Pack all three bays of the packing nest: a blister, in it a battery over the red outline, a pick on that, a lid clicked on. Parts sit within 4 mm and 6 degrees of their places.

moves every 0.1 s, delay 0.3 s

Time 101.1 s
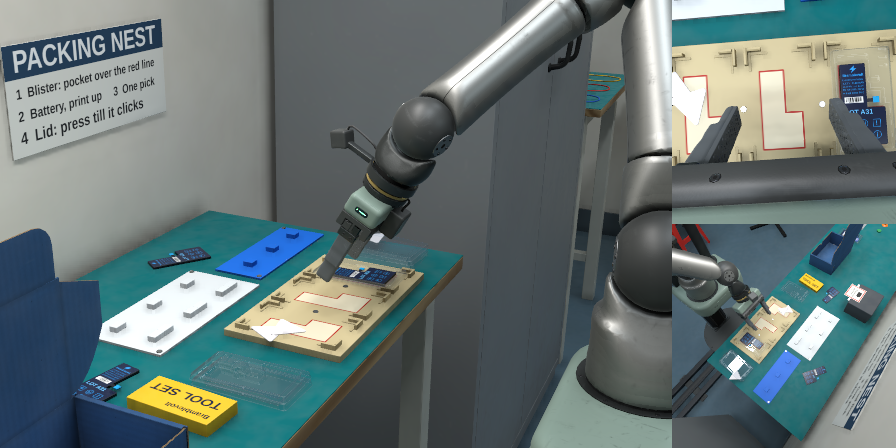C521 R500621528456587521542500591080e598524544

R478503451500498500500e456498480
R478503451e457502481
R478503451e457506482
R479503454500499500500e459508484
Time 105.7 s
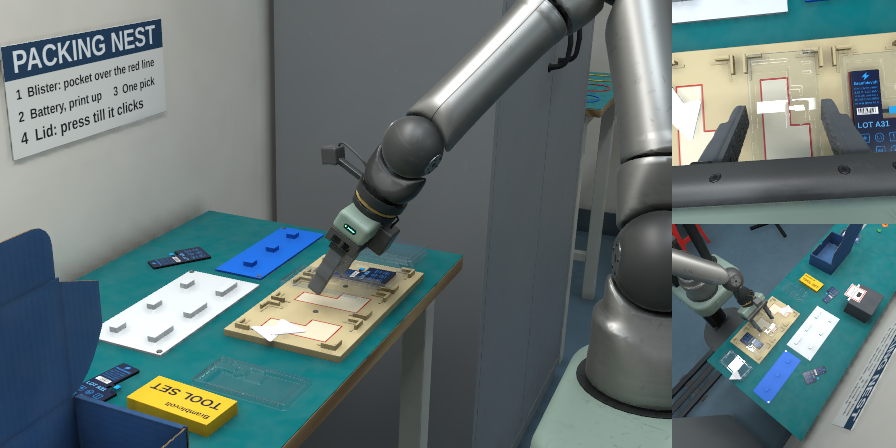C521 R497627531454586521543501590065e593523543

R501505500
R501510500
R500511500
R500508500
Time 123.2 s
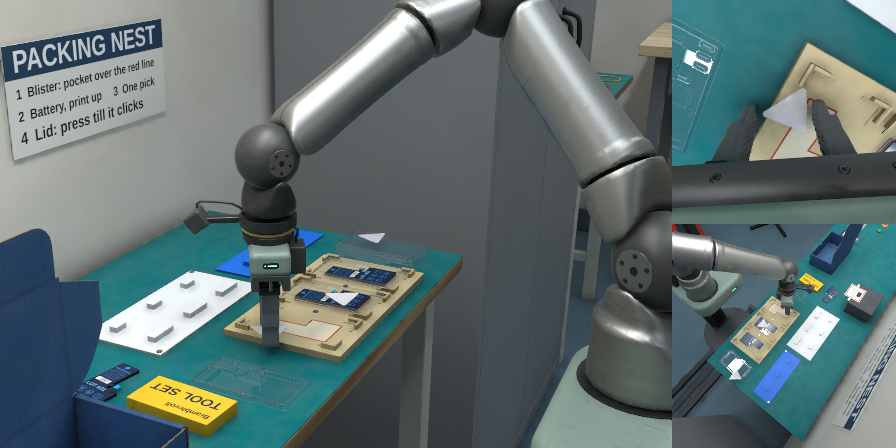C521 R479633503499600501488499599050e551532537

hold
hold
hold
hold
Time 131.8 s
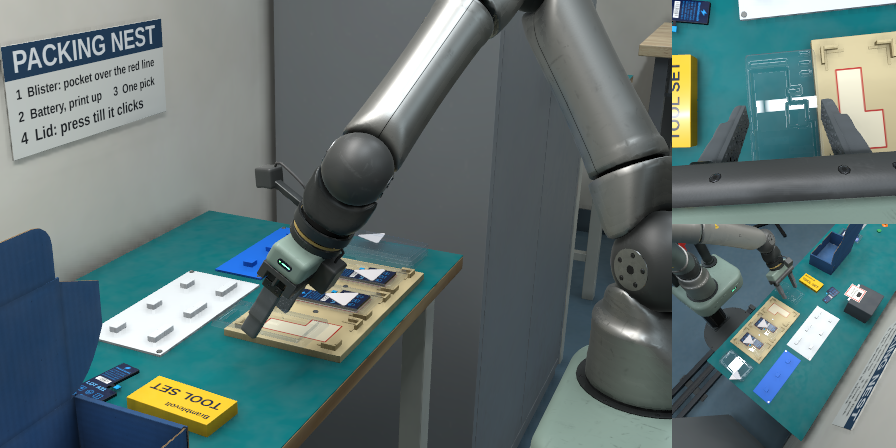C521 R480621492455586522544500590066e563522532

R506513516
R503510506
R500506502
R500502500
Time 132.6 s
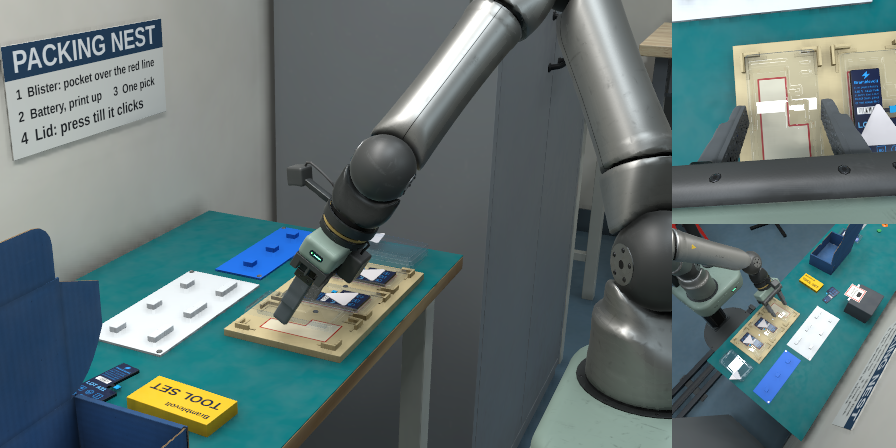C521 R487627510455586522544500590066e574524540

R500511500
R500509500
hold
R500502500500500500509
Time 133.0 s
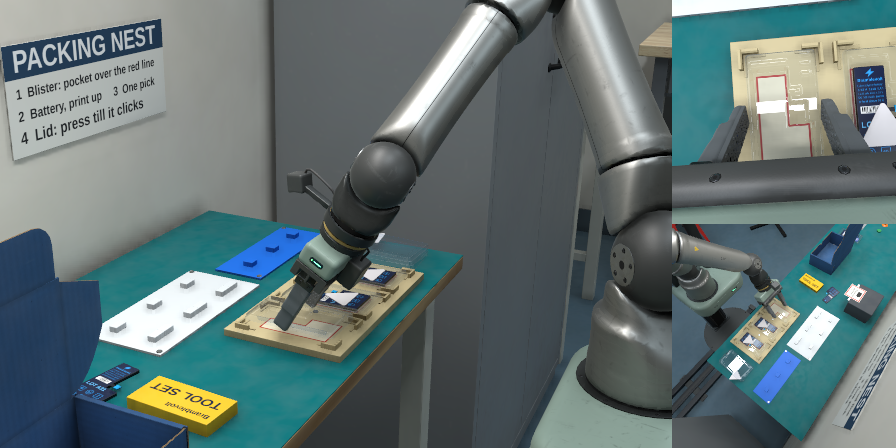C521 R487630510455587522544500590066e572525541

hold
R500500500
hold
hold
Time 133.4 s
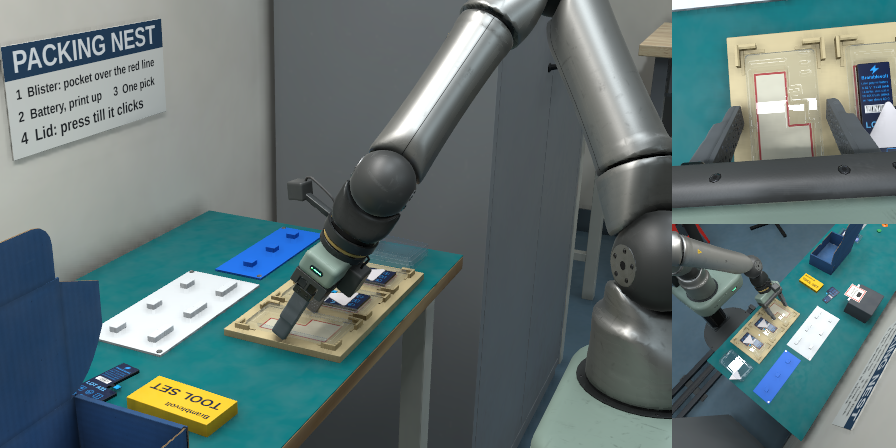C521 R487632510455586522544500590075e570526541

hold
R500492500
R499483501498502499530
R494477507492509493500
R487475513486516488500e500512517
R482482517484520485500e486523524
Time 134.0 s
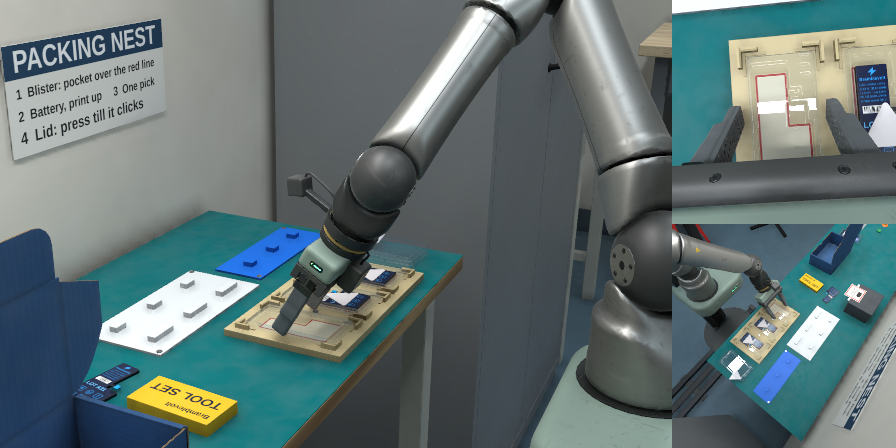C521 R487629510455587522544500590075e571525541

R480491519484522483500
R478497519486521483500
R479499519489519484500
R483500515493513489500
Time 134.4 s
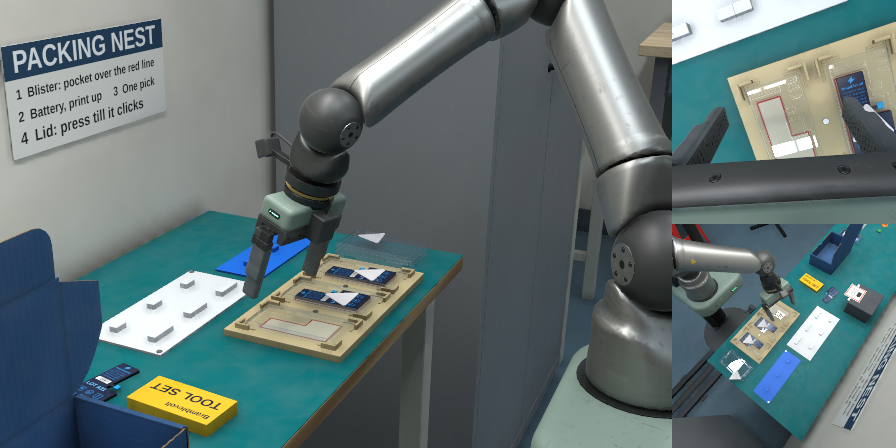C521 R481620516477596512566507575105e571529547

R488500510497508494500
R495500505499504497500
hold
hold
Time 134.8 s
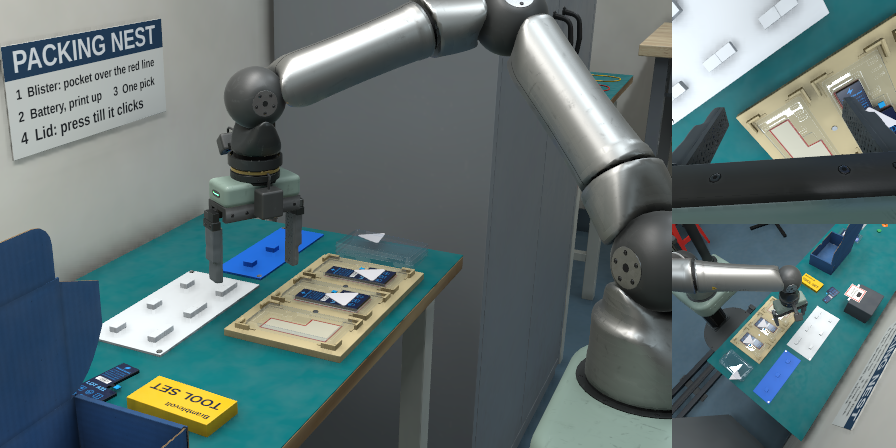C521 R473620523498600500583501556105e558540551

hold
B500500501
B500500509
B500500525
B500500541
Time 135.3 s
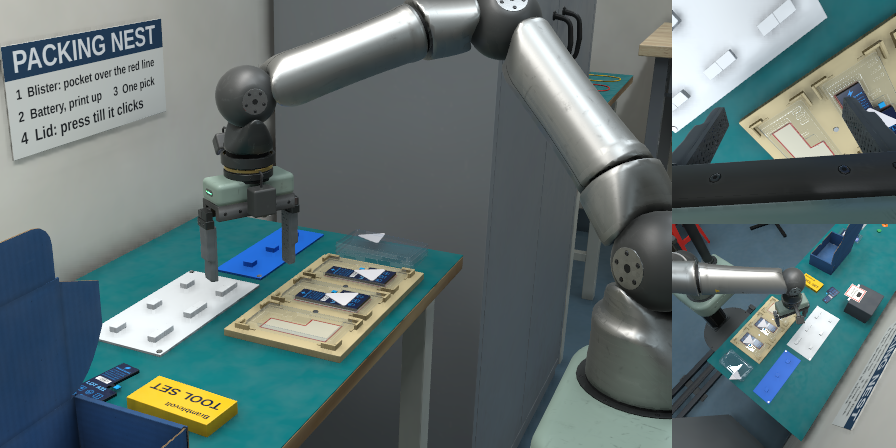C521 R472620524500600500584500554105e556541551

B500500554
B500500562
B500500565
B500500562
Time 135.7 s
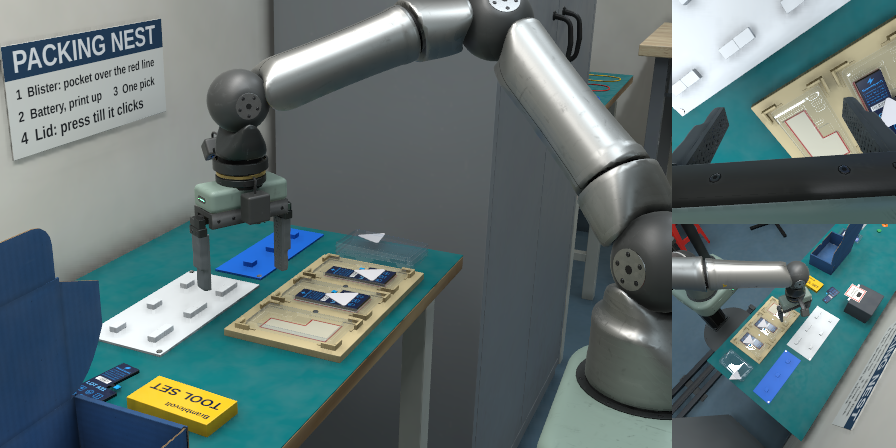C521 R470620515500600500580500560105e551541548

B500500554
B500500541
B500500525
hold
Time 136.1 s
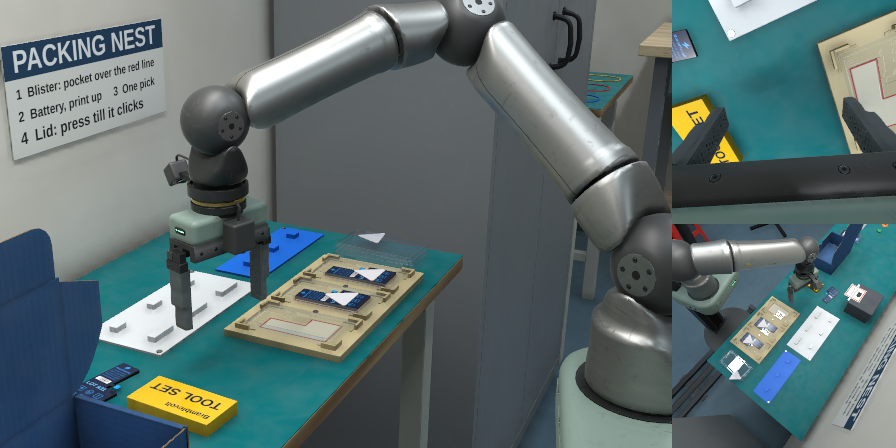C521 R466620492500600500569500573105e540541536

hold
R494501500 B500500500
R485502499
R473505498
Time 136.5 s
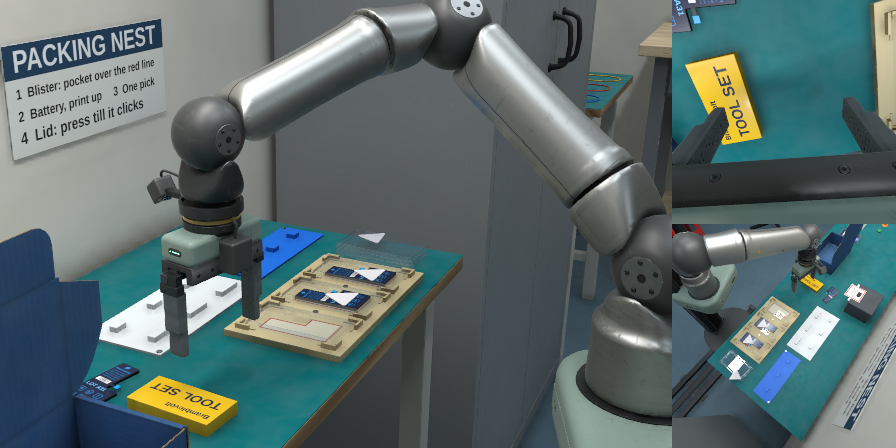C521 R466620476500600500560500580105e536541531

R464506498
R458507498
R456507498
R458507498
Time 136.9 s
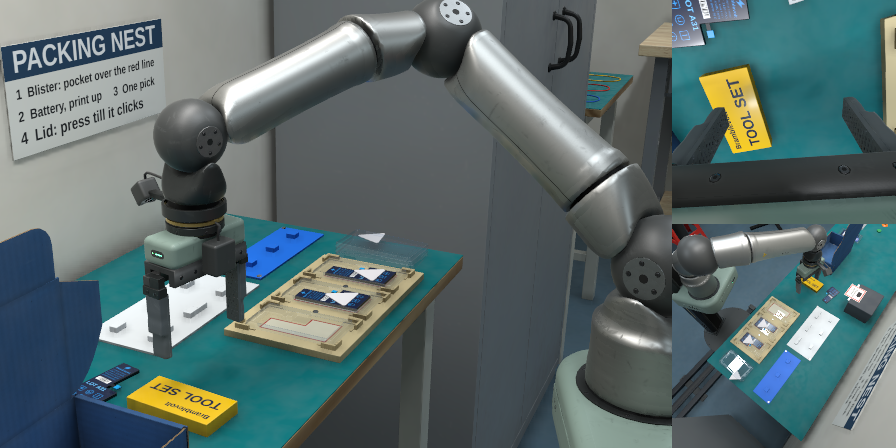C521 R460621476500600500560500580105e531544529

R464506499
R474504499
R484503499
R493501499
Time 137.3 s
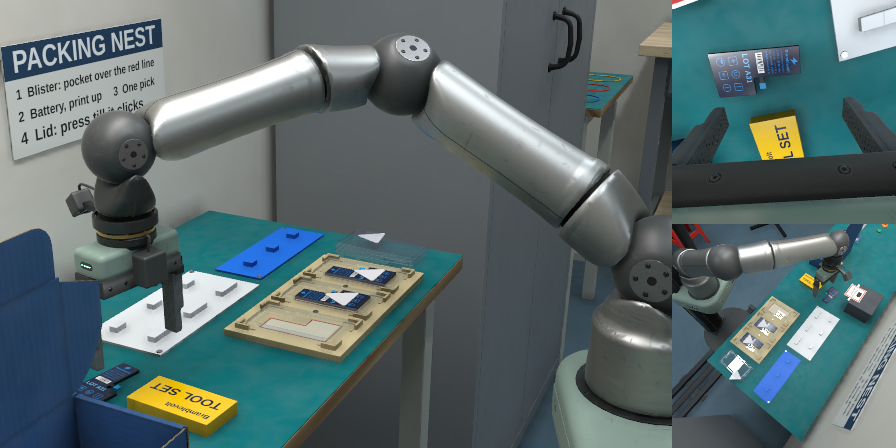C521 R441624475501600500560500580105e519555521

R498500500
hold
hold
R499508500
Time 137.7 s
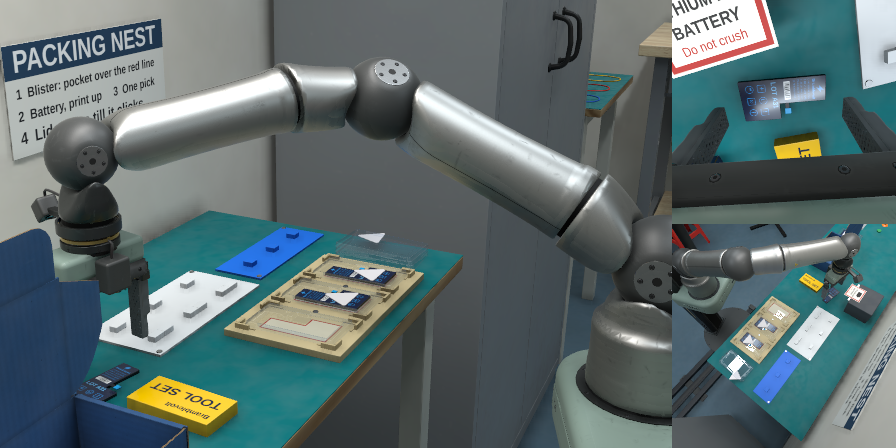C521 R433625475501600500560500580105e514560516

R499516500
R499520500
R500518500500500501500
R500514500
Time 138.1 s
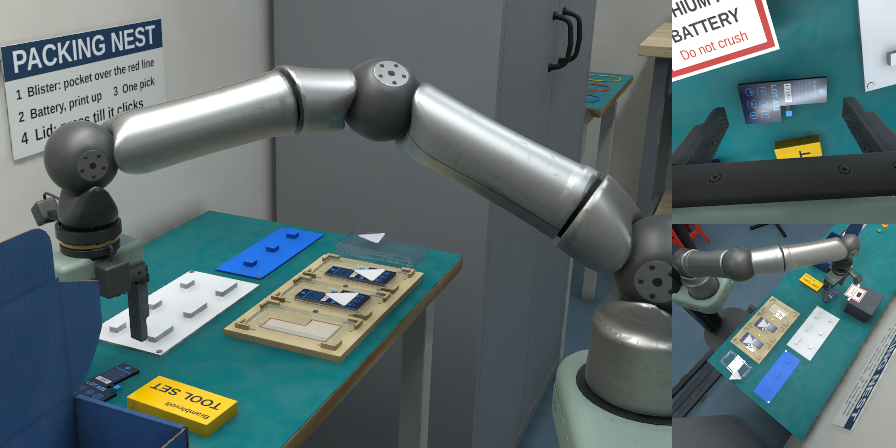C521 R433626475500600500560500580105e513560516

R500509500
R500506500
hold
hold
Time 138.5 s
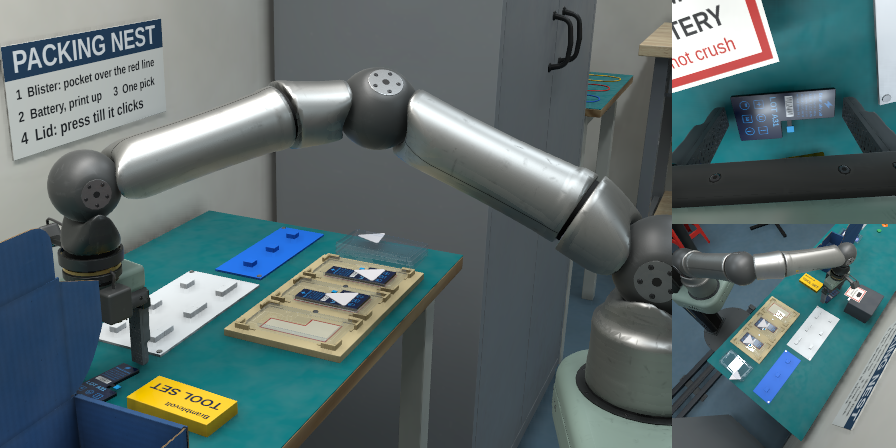C521 R433635475500600500560500580105e513563517

R500500500500500500485
hold
hold
hold
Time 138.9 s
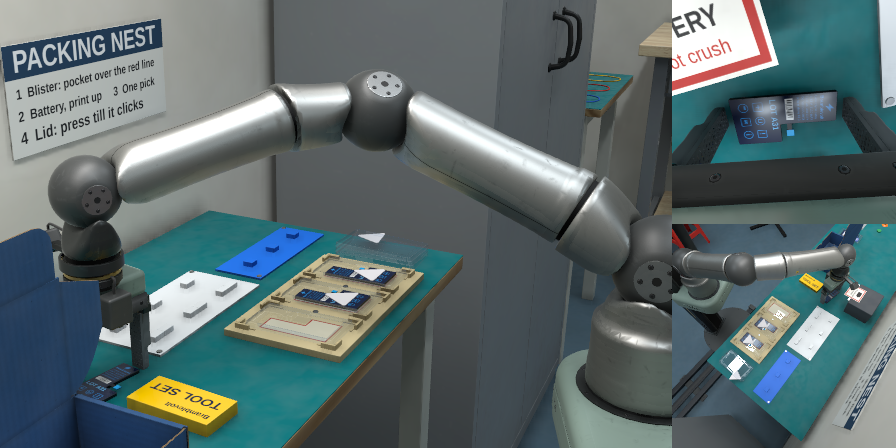C521 R433636475500600500560500580105e512564517

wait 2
R500492500
R502483501500498500500
R512475507500489500500
R523473513500478500500
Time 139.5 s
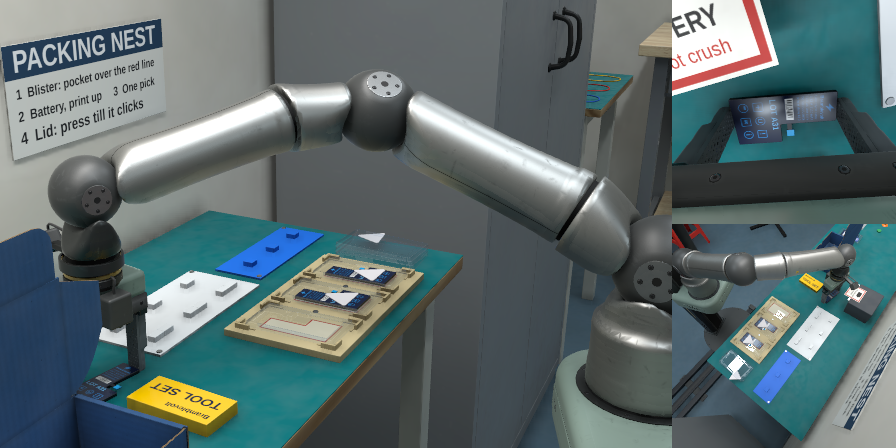C521 R433635475500600500560500580093e512564517

R530478518500472500500
R533487519500470499500
R534492519500469499500
R533494519500468499500
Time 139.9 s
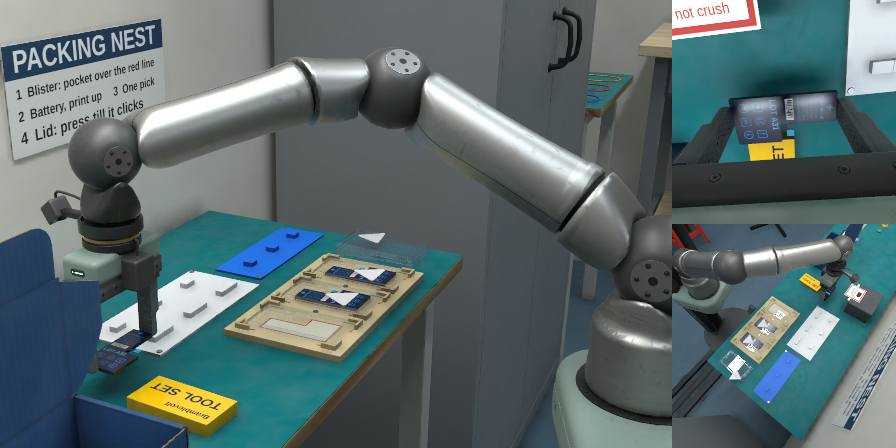C521 R440625479499600500540500591093e517558522

R531496518500469500500
R530499518500469500500
R530499518500468499500
R530500518500469499500e523505526
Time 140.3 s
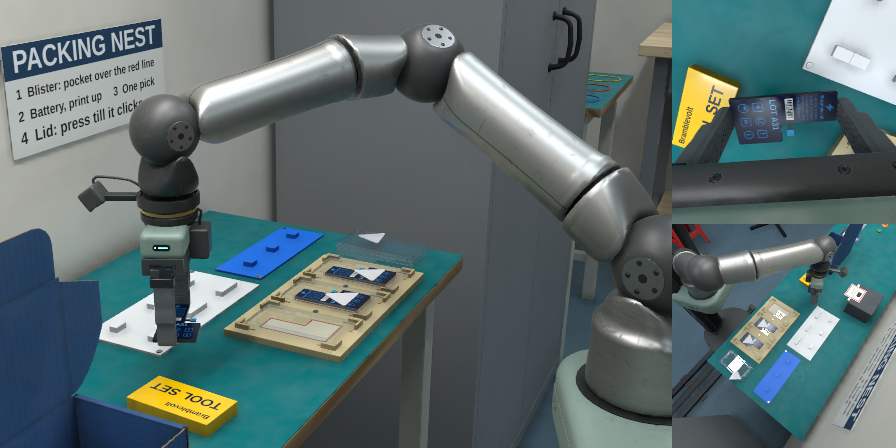C521 R454621487499600500494500600093e529552535

R531501518500469500500e525507527
R533502519500469500500
R534505520500469499500
R534508520500471499500
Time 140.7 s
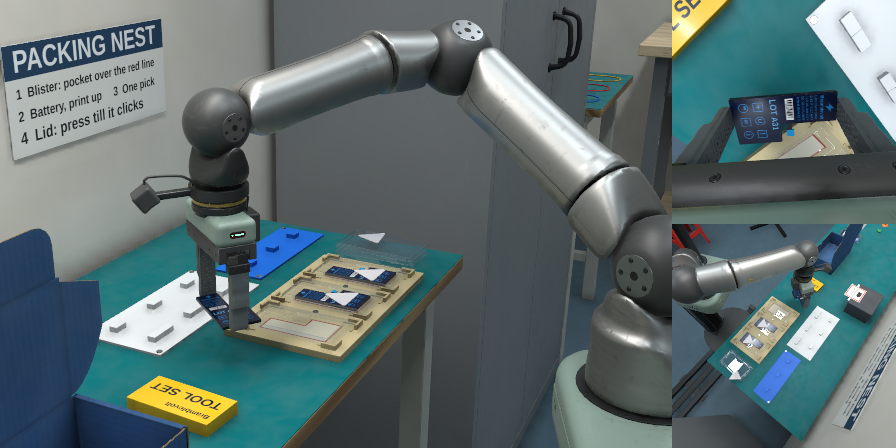C521 R468621495499600500448500586093e540552546

R531510518500476500500
R525512514500482500500e521512518
R515512509500490499500
R507509504
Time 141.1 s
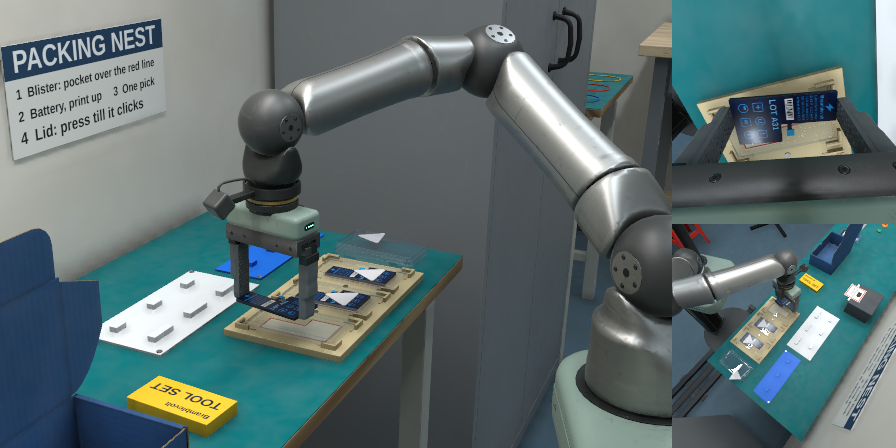C521 R482624504500600499416500554093e553555558

R502505501
hold
hold
hold
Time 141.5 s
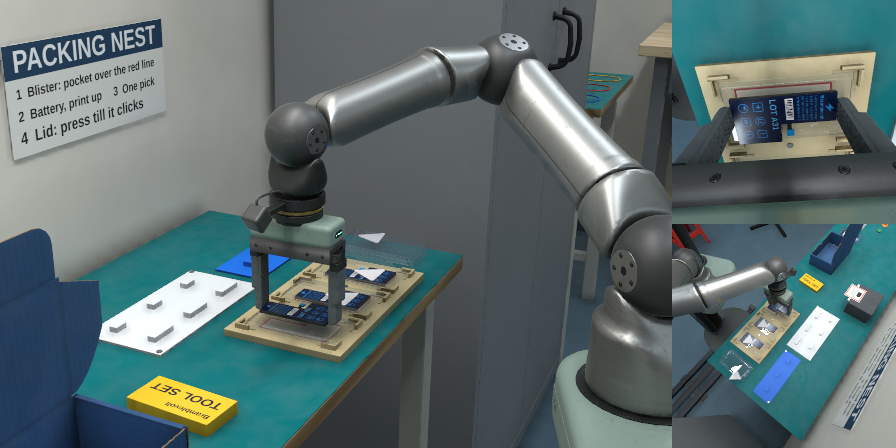C521 R488628507500600499410500543093e559559563

R500503500500500501500
R500505500499501501500
R500505500
R500504500
R500503500
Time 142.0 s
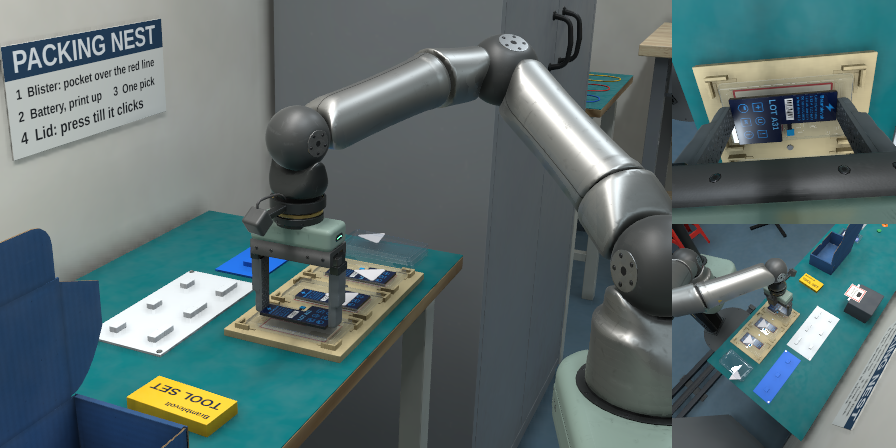C521 R488629507500600499410500543093e559559563

R500501500500500500510
R500500500500500500507
R500500500
hold
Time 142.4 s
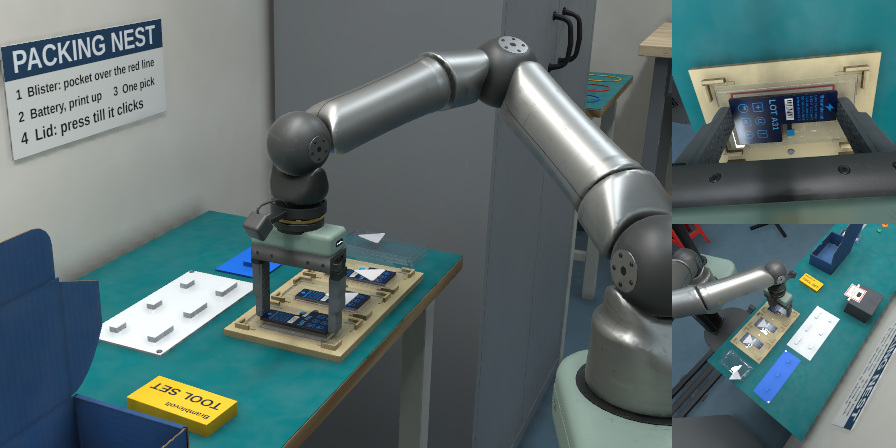C521 R488631507499600499410500544095e559560564

hold
hold
hold
R500492500
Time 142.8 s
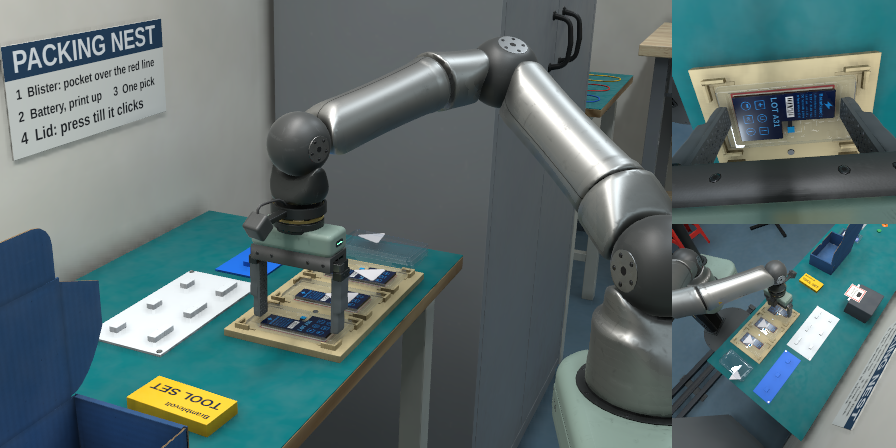C521 R488631507499600499410500544100e559560564

R501483503501502501486
R508479517502511503500e523487502
R515480533502520505500e541485506
R519486543502526508500e553485507
R521493546502530510500e556487505
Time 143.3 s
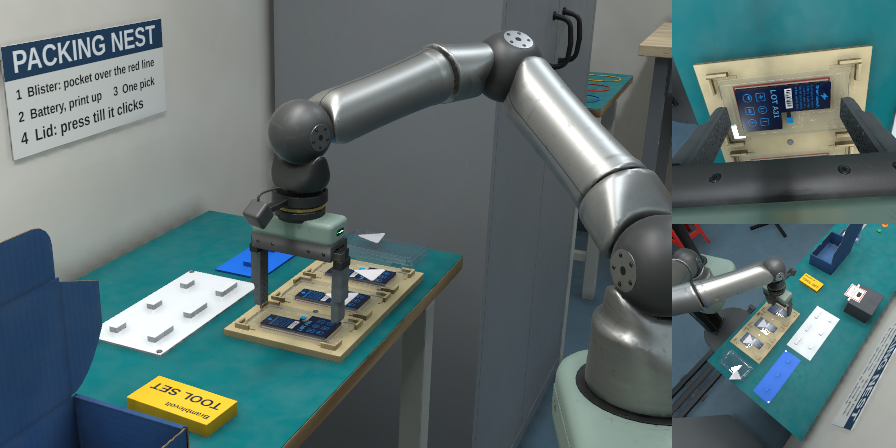C521 R488627508499600499411499545100e560558563

R520497546502531510500e554490502
R519499544501531511500e550493499
R518500542499531512500e549496497
R518500542498531512500e547498496
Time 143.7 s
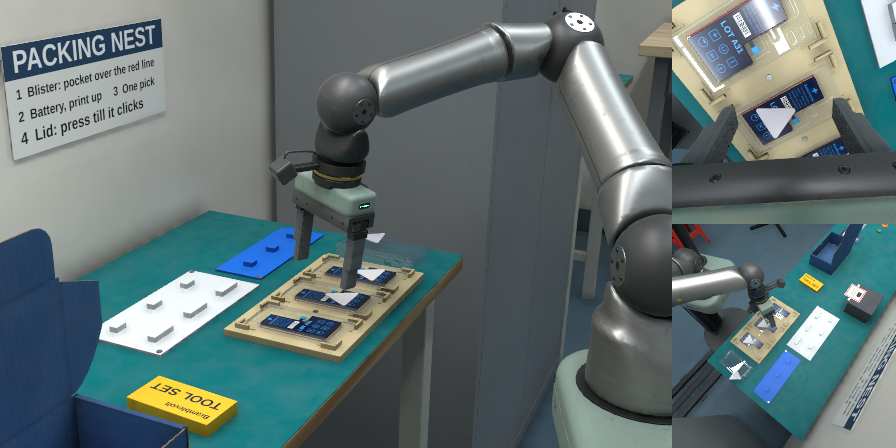C521 R497621528486599506439487578086e582552566

R518500541497530512500e545501494
R518501542497529513500e545502493
R519501544496529514500e545507493
R520501545494529515500e544511493
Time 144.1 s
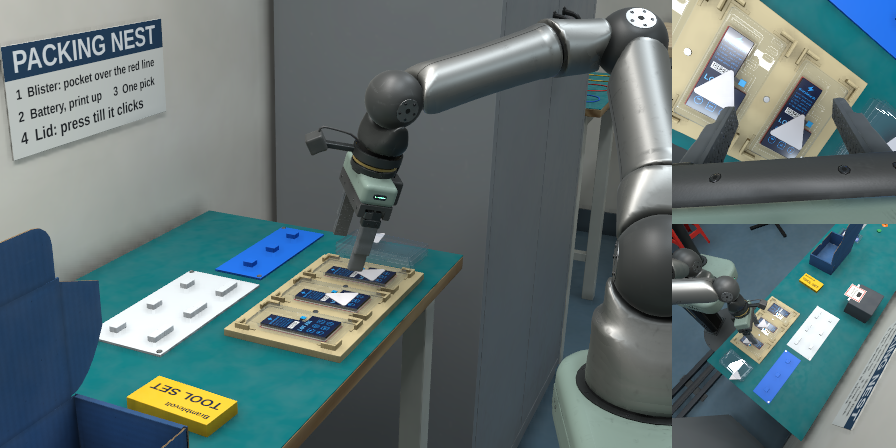C521 R505621547474595514485482597086e604550565

R521501544494525514500e540513493
R519501541495520511500e533514494
R514501531497514507500e522511496
R508500518498508504500
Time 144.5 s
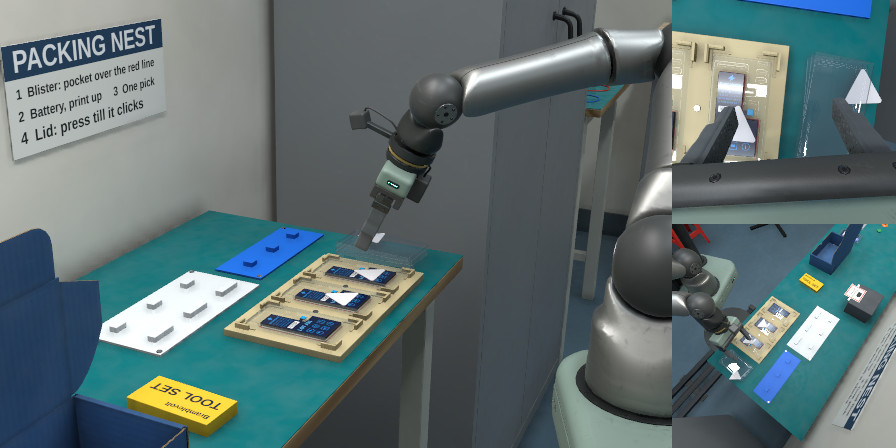C521 R514621566461590521531491595086e623553562

R503499508499503502500
R501500503
hold
hold
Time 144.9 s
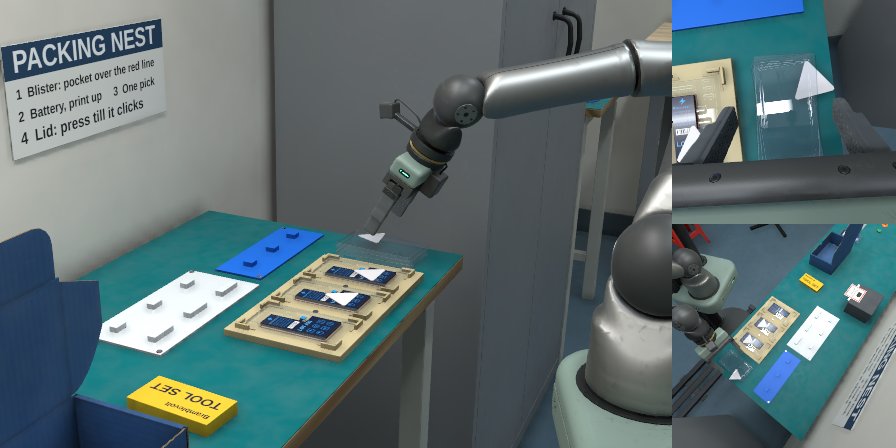C521 R519621577457587524548500588086e634558560

R498507500500501500500
R495514501500502500500
R495517501500502500500
R497515501501502500500
R499512501
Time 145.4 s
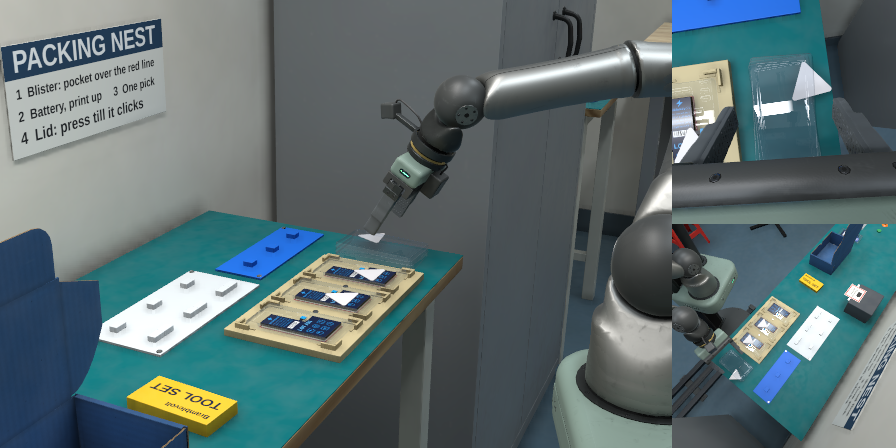C521 R519623578456587524549500587086e634558561

R499509500
R500505499
hold
hold
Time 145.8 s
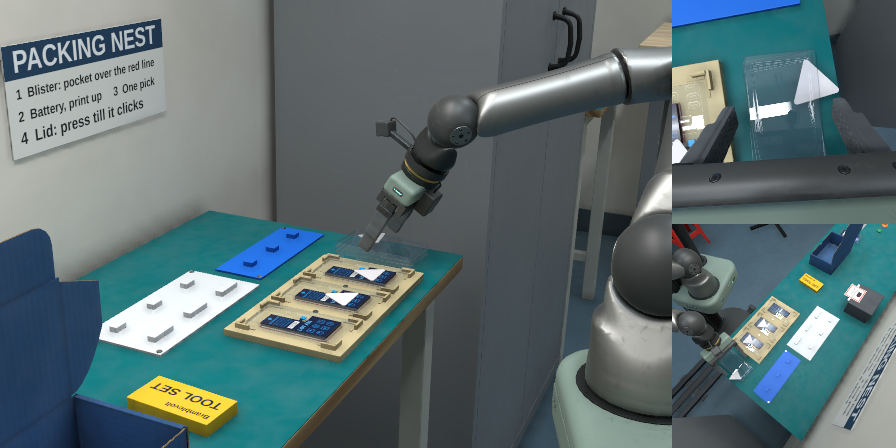C521 R517629578457586526551499586086e631559563

R500500500500500500482
hold
hold
hold
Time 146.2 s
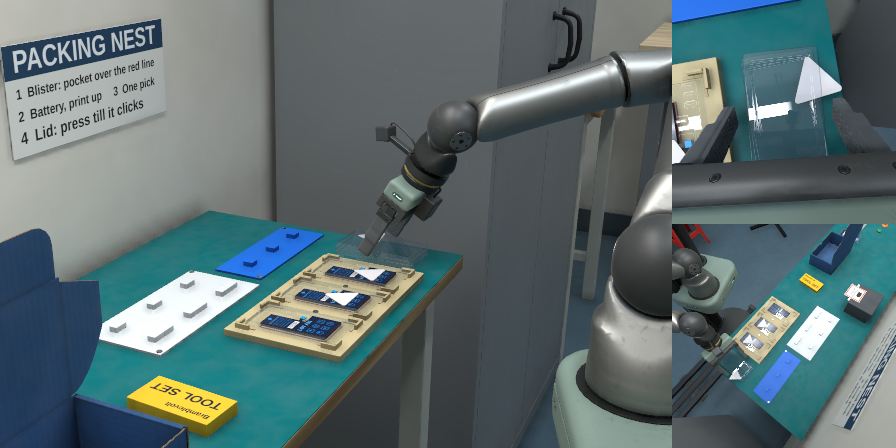C521 R517630578457586526551500586086e631559563

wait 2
R500492500e501500499
R499483498
R494476486500499500500
R488474472
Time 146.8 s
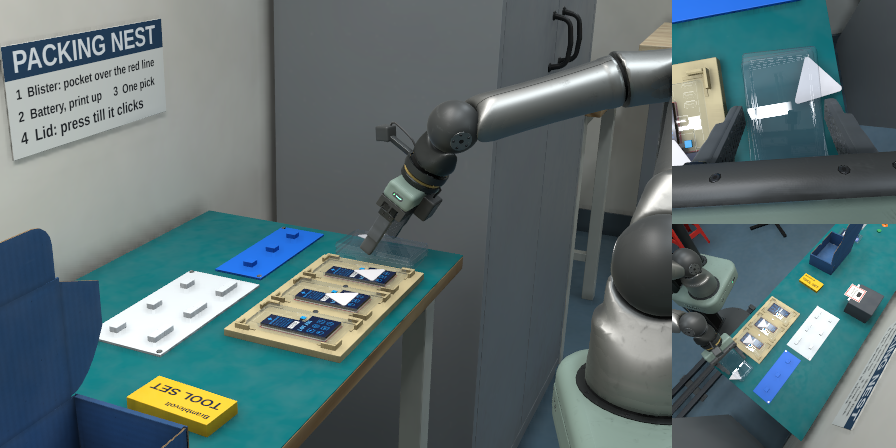C521 R517630578457586526551500586072e631559563

R482480460500498500500e482482497
R479489453499497500500e475484500
R478497450499497500500e470484500
R478501449500497500500e465484500
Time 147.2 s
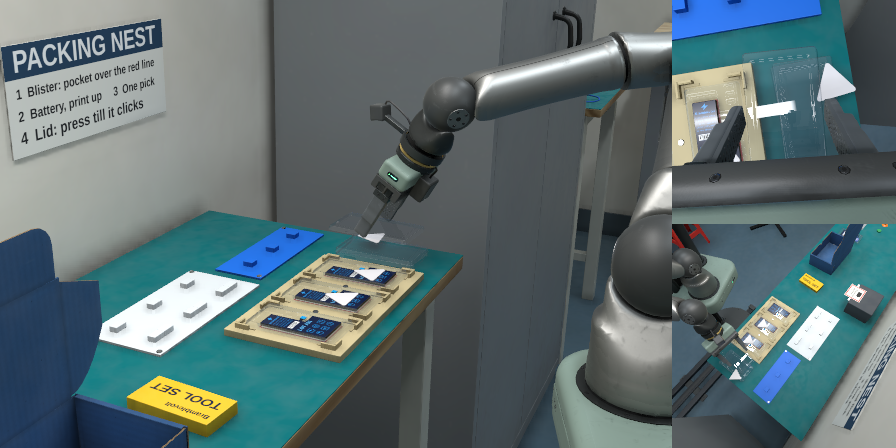C521 R514620570457586526550499586072e629554560

R479506450500497500500e462485500
R480509453e460487500
R484513461499498500500
R488515472
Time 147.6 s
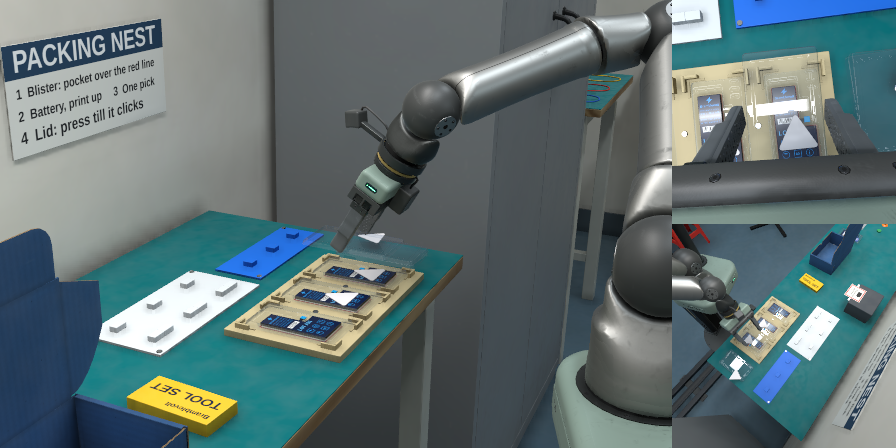C521 R504619548456586524546499589072e616546560

R493513484
R497510492
R500506498
hold
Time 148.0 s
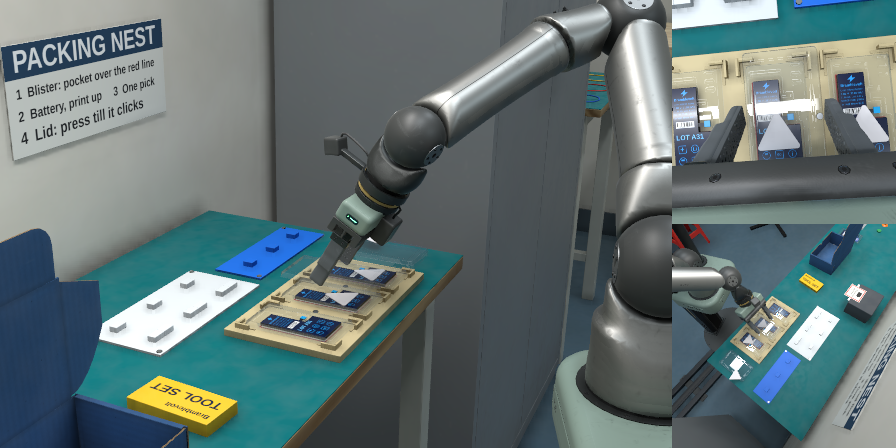C521 R498624532455587522544500590072e600542560

R500500500
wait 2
R499502501497499500500
R499505502493499500500
R500506502
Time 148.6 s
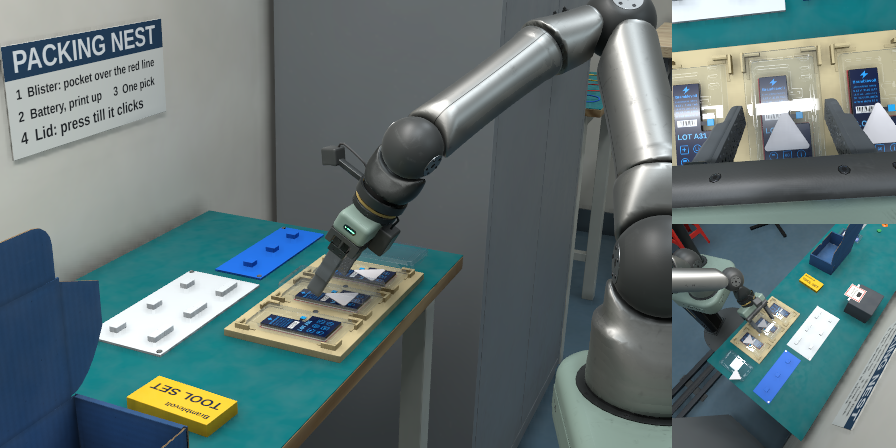C521 R497627531455587522544500590072e597542560

R500506500
R500506498501500500500
R500505498503500500500
R500504499504500500500
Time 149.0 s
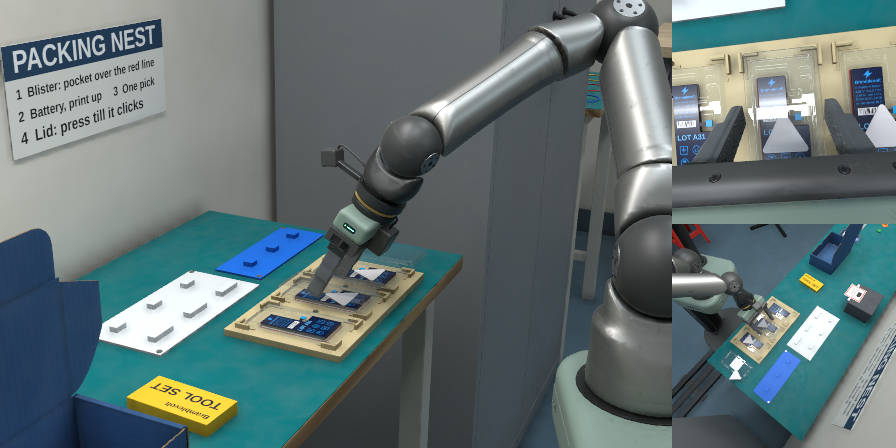C521 R497628532455588516544506590072e598545562

R500505499504500501500
hold
hold
R501504500500500499500
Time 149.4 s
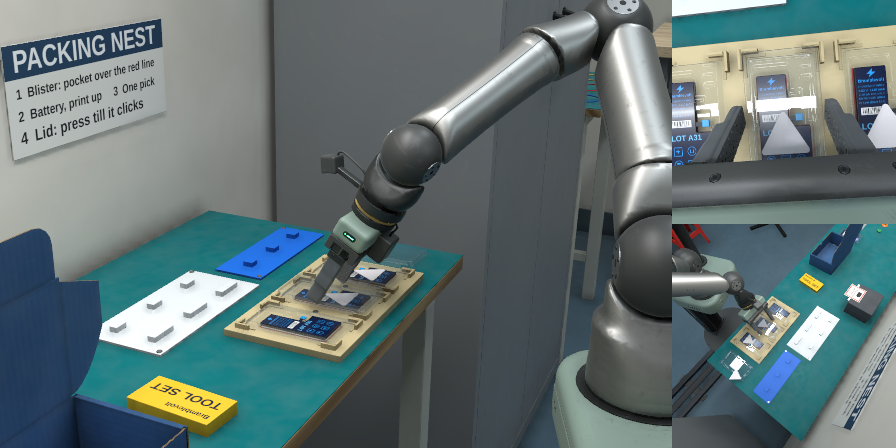C521 R497630531455587520543502590072e596544561

hold
hold
hold
R500501500500500500510
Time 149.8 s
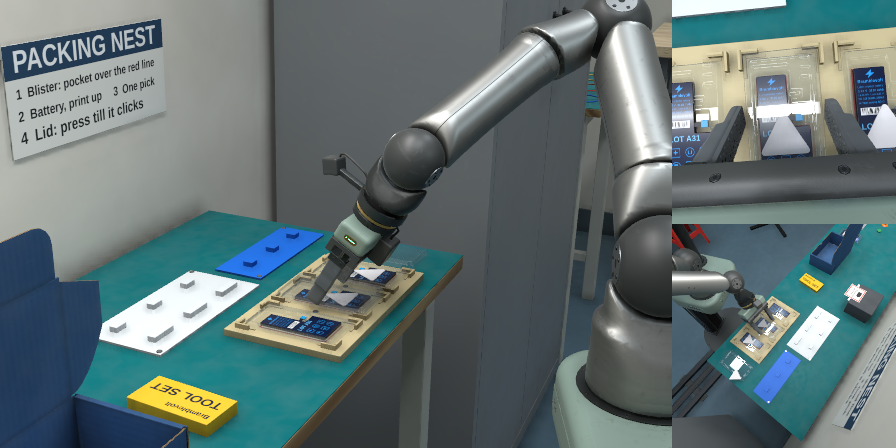C521 R497630531454586522544500590072e595543561

R500500500500500500508
hold
hold
hold
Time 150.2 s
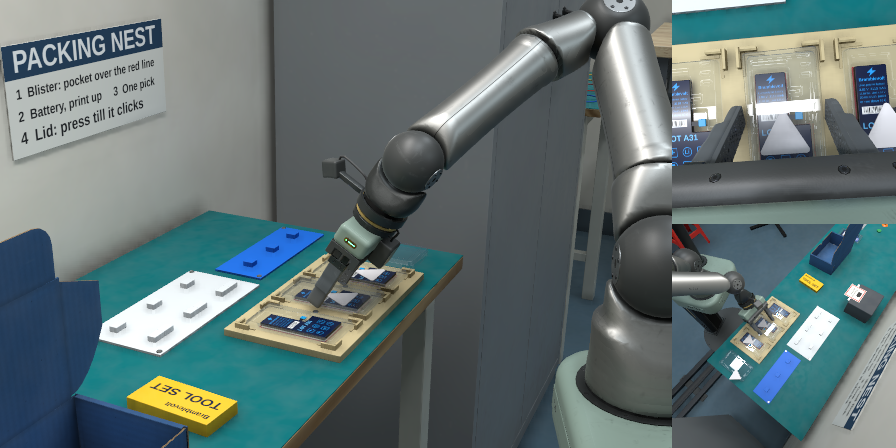C521 R497631531454586522544500590082e595543561

R499497501
R498493501
R498493500
R499496500
hold
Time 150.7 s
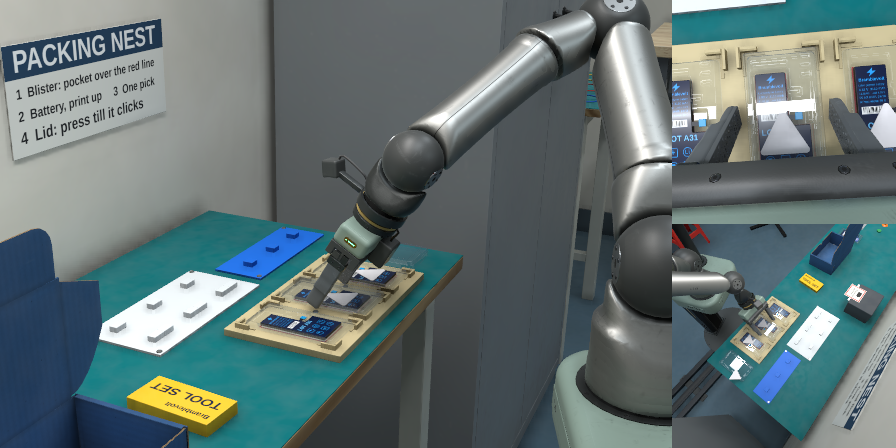C521 R497630531454586522543500590080e595543561

hold
R500500500500500500464
Re500503503
hold
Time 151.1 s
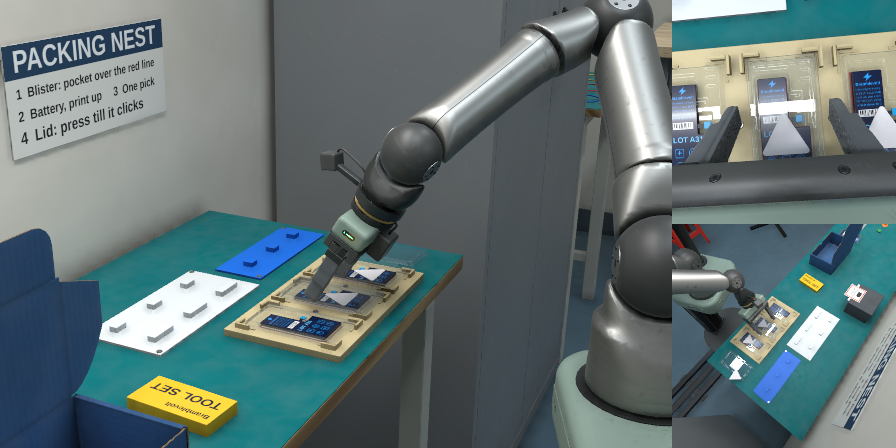C521 R497628531454586522544500590080e596542560

hold
hold
R500503500
R500506500
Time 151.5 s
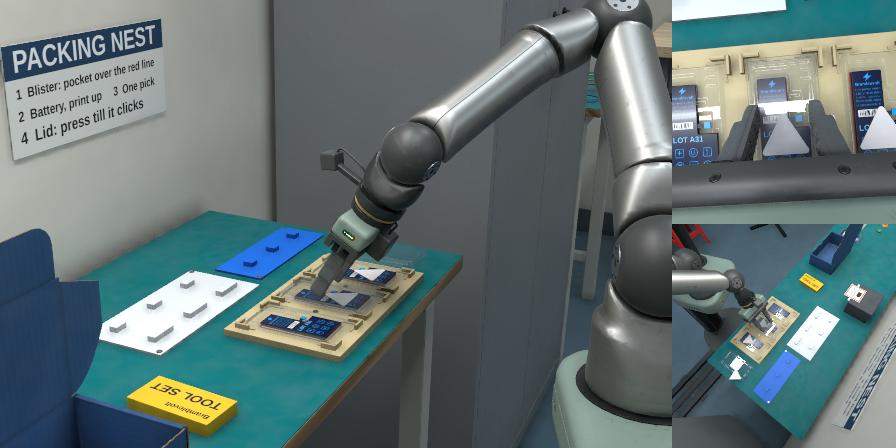C521 R497628532454586522544500590044e596543561

R500508500
R500509500
R500512500
R500513501
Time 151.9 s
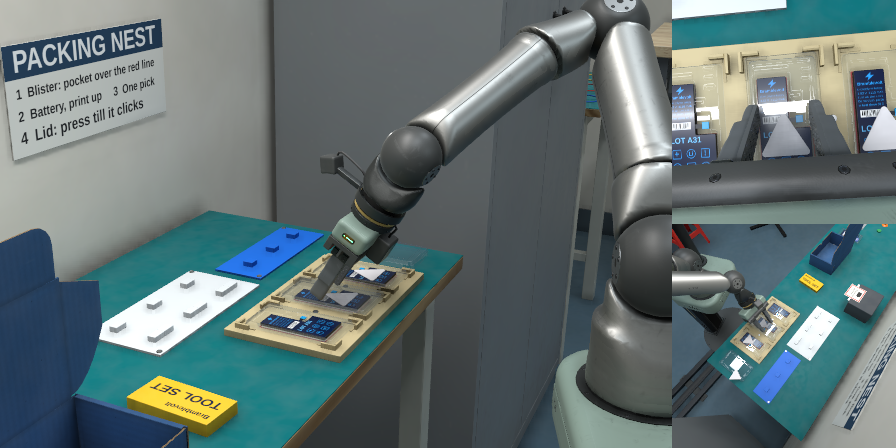C521 R497629531454586522543500590044e595543561

R500514501
R500513501
R500507501
R500502500
